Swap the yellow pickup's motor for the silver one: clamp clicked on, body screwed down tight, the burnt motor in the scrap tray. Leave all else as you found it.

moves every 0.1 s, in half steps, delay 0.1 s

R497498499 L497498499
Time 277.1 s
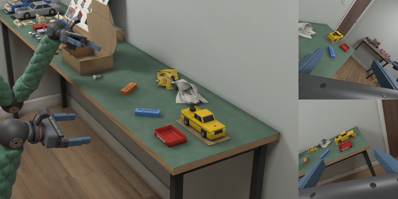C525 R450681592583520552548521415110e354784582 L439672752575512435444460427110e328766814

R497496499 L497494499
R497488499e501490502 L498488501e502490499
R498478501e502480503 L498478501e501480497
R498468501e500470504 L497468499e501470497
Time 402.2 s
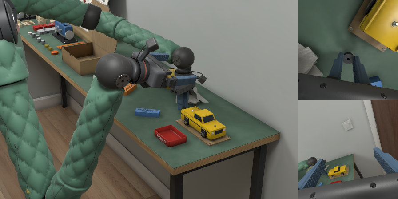C525 R523619563577520561557521421110e429721542 L536725711502600499434500425022e434648786

L498502501
L498500501500500500512
L498498501
hold
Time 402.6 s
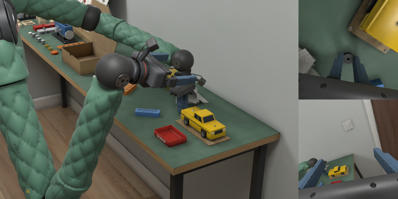C525 R523619563577520561557521421110e429721542 L536727711502600498434500425022e433649786

hold
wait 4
L500498500
hold
hold
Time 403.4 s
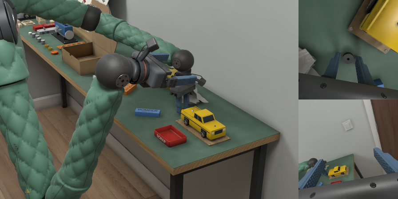C525 R523619563577520561557521421110e429721542 L536727711502600498434500425034e434649785

hold
L498490501
L498480501
L498464501
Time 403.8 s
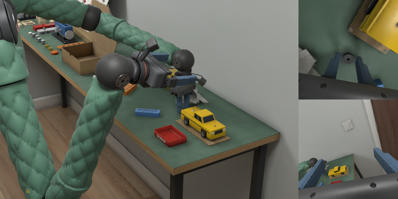C525 R523619563577520561557521421110e429721542 L536726711502600498434500425034e434649785

L497448499
L501434490499502498500
L506430478495506496500
L516440460492510493500
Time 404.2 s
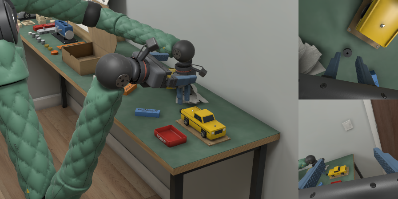C525 R523619563577520561557521421110e429721542 L537715710503600498433501426034e434645787

L522454443488514491500
L529466427483520487500
L533476418481522483540
L535484413479522484540
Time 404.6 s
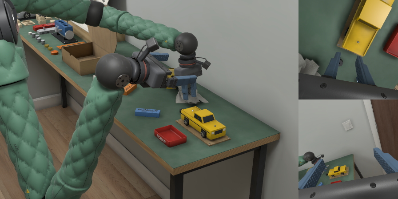C525 R523619563577520561557521421110e429721542 L543706697510599487425499434034e438643784

L533488418480520486540
L528494428483518487540
L522498446487514489540
L513502467490510492540
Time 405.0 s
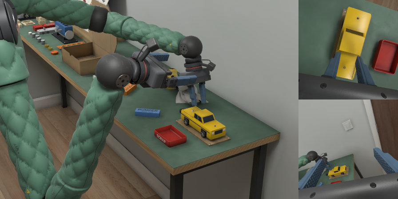C525 R523619563577520561557521421110e429721542 L550704680517595472416499446040e443648777

L505504481494506494540
L500502493498502497523
hold
hold
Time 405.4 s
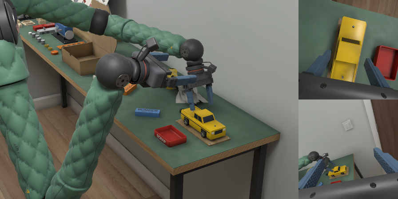C525 R523619563577520561557521421110e429721542 L552705676519593469414500449086e444650775

hold
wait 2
L499508498
L500520496
L500528496
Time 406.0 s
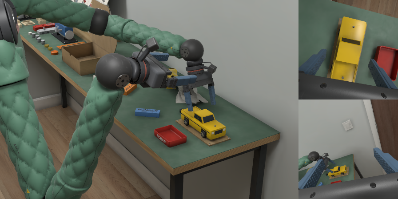C525 R523619563577520561557521421110e429721542 L552706676519593469414501449095e444650774

L501530495
L501538495
L501542495
L500536496
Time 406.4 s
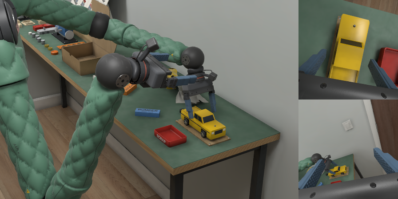C525 R523619563577520561557521421110e429721542 L553714674519593469414500449095e444654772

L500524496500500500500
L499514498
L499508498
hold
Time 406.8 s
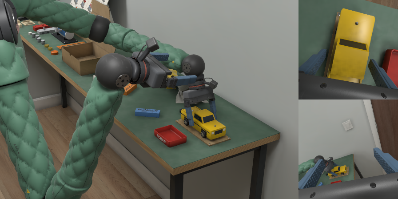C525 R523619563577520561557521421110e429721542 L553720673519593469414500449095e445657770

L498498501
L497496502500500500472
hold
hold
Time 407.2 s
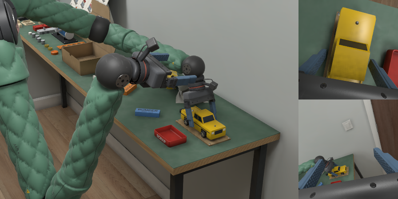C525 R523619563577520561557521421110e429721542 L553721673519593469414500449090e445657769

L498498501
hold
hold
L498498501500500500495
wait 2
L498494501
L498488501
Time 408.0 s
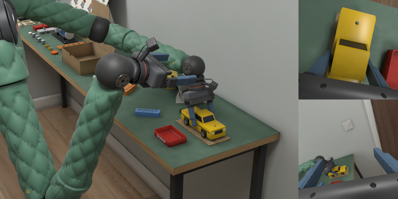C525 R523619563577520561557521421110e429721542 L553721673519593469414500449072e445657769

L496474500
L496458500
L497442502
L498438501
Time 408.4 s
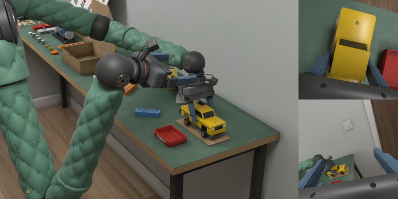C525 R523619563577520561557521421110e429721542 L553715673519593469414500449072e445655770

L498448501
L498466501
L498482501
hold
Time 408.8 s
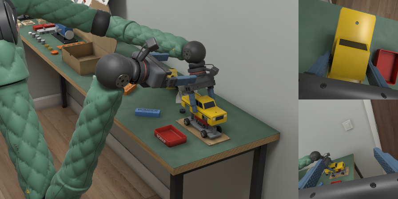C525 R523619563577520561557521421110e429721542 L553706673519593469414500449072e446651772

hold
hold
L502494508
L511492519
L522490534
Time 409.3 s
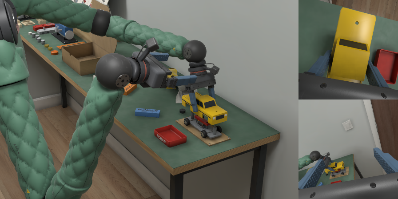C525 R523619563577520561557521421110e429721542 L554706674519593469414500449072e446650772

L533494548
L542504561
L549516569
L550530570
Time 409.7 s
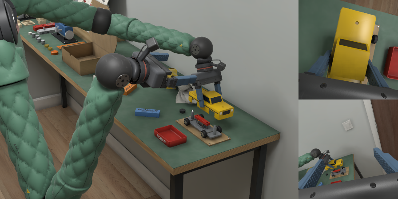C525 R523619563577520561557521421110e429721542 L562707685518593469414500449072e447649773

L547544565
L539552556
L531556545
L519548528
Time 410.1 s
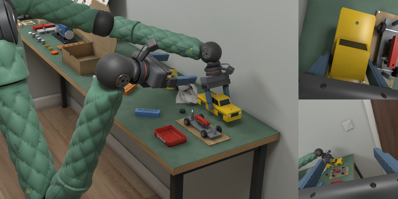C525 R523619563577520561557521421110e429721542 L572717698518593468414500449072e448650770

L506538515
L501522506
L498510501
L497502499
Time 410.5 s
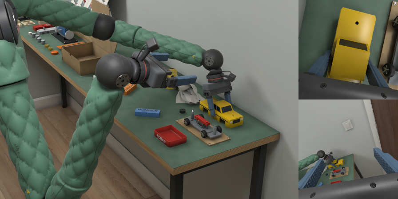C525 R523619563577520561557521421110e429721542 L575725701519593469414500449072e448653767

L497500499500500500516
hold
hold
hold
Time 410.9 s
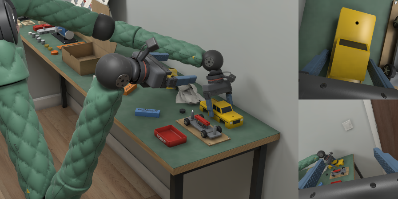C525 R523619563577520561557521421110e429721542 L574725701519593469414500449088e449654767

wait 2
L497488502
L497476502
L498456501
L497438499
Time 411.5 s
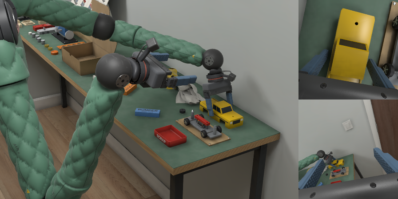C525 R523619563577520561557521421110e429721542 L574723701518593469414500449088e448653768

L488428491
L477428481
L461448465
L447470450500500500460
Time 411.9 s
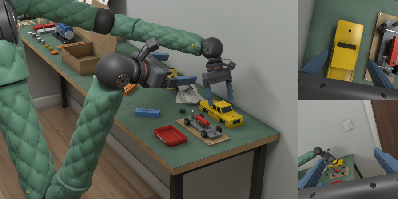C525 R523619563577520561557521421110e429721542 L572710699519593469414500449088e448647772

L435492436500500500460
L433500433498500501460
L435504436498500501460
L445504446500500500470
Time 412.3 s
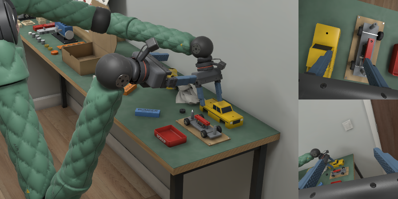C525 R523619563577520561557521421110e429721542 L560707686519593469414500449060e445649774

L462504462
L474502476
L487498489
hold
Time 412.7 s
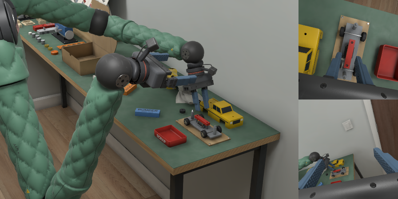C525 R523619563577520561557521421110e429721542 L552708677519593469414500449030e444651774

hold
L497508499
L498518497
L500526496
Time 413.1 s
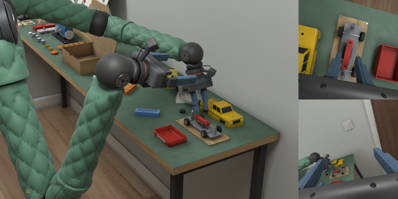C525 R523619563577520561557521421110e429721542 L551710676519593469414500449030e444651774

L500528496
L500526496
L499520498
L498514501
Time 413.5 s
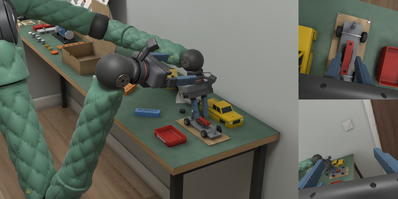C525 R523619563577520561557521421110e429721542 L552716675518593469414500449030e444654772

L498508501
hold
L497500499
L498498501500500500470
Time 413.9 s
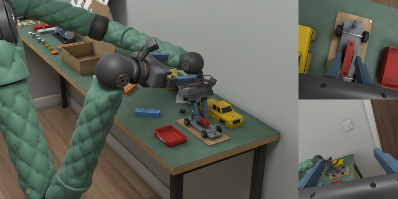C525 R523619563577520561557521421110e429721542 L552718675519593469414500449030e444655771

L498498501
hold
hold
hold
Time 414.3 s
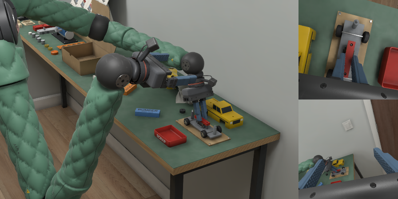C525 R523619563577520561557521421110e429721542 L552718675518593469414500449015e444655771

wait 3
L496494500
L496490500
L496484500
L496476500
L496464500
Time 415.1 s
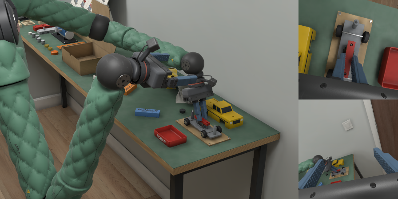C525 R523619563577520561557521421110e429721542 L552718675518593469414500449015e444655771

L497466502
L498470501
L499472503
L499480503
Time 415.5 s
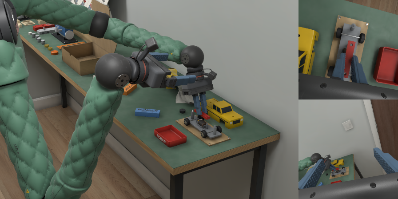C525 R523619563577520561557521421110e429721542 L552711675519593469414500449015e445653772

hold
L497496499
hold
L496496500
L488492503
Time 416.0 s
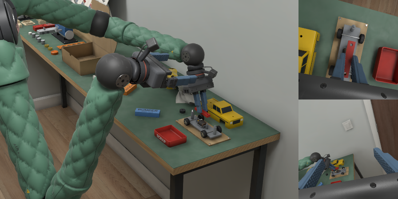C525 R523619563577520561557521421110e429721542 L552709675518593469414500449015e445652773

L478488506
L458488511
L436492514
L413502518
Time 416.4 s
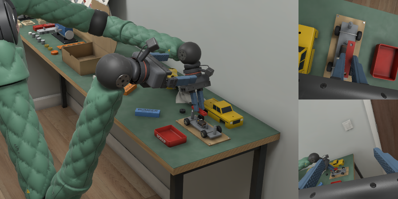C525 R523619563577520561557521421110e429721542 L548708676519593469414500449015e442651776

L401512521
L396522521501502502500
L398526520
L400532519501500502500
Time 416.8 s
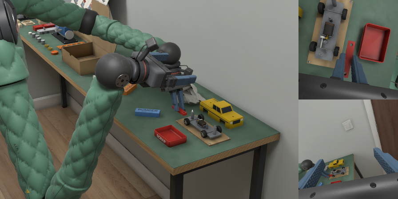C525 R523619563577520561557521421110e429721542 L528710680519593469414501449015e429653786

L403534520
L417540516
L436544514
L459546510
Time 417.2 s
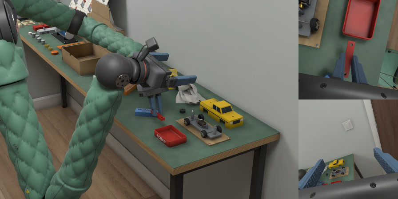C525 R523619563577520561557521421110e429721542 L508718683518594470414500449015e415657794

L480538505e492510498
L491526501
L498510501
L498506501
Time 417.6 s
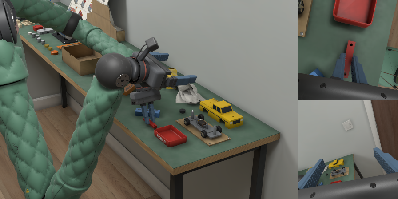C525 R523619563577520561557521421110e429721542 L503727684518594470414500449015e411659795

L498500501502500499513
hold
L496500500501500502500
L497498499
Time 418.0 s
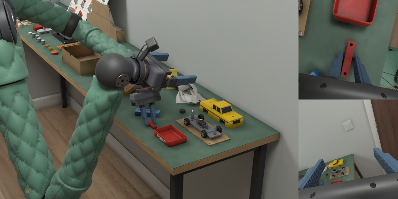C525 R523619563577520561557521421110e429721542 L503728685518594470414501449028e411659795

hold
hold
hold
L498490501
L500480500
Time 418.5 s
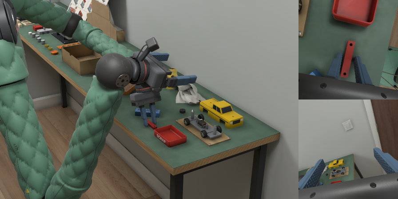C525 R523619563577520561557521421110e429721542 L502728684517594470414500449028e411659795

L506466499
L517454497
L534448494
L551450489
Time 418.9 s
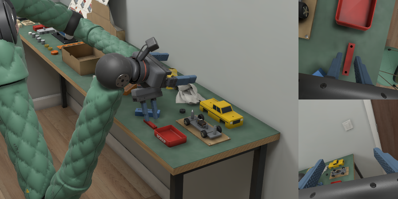C525 R523619563577520561557521421110e429721542 L505722684518594470414500449028e413657795

L573456485499500498500
L583464484499500498508
L592466483
L594468482497500499500
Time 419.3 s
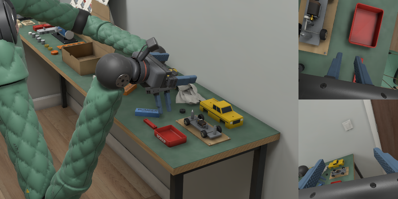C525 R523619563577520561557521421110e429721542 L519713682518594470414500449028e423654790

L589478483
L586488485
L578498487
L567506488
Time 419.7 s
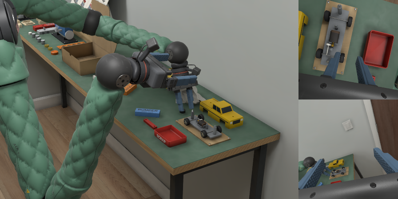C525 R523619563577520561557521421110e429721542 L539709678517593469414499449036e437653780

L548508491499500498500
L527504496
L512500500
hold
